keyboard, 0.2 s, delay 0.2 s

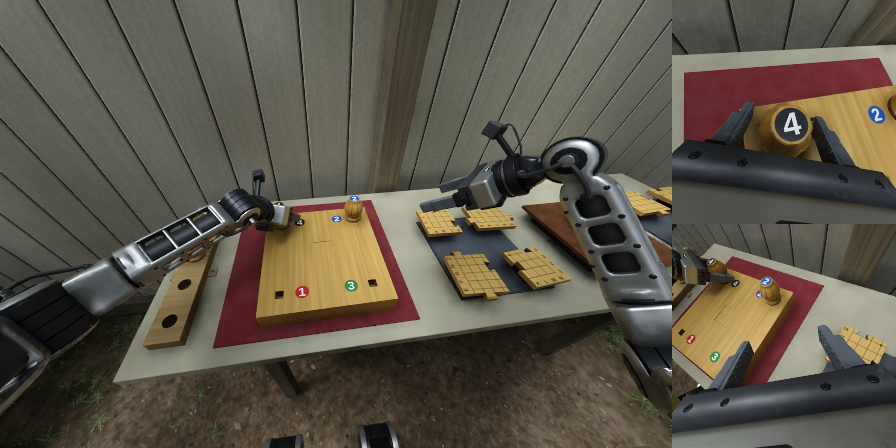R 219 290 396, -56 67 50, 67 0 74, 85. L -153 426 491, 18 70 70, 97 0 -24, 75. Base. Camera 1267, 0 68 73, 100 0 0

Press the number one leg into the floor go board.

L> a1 r7 s4 z9
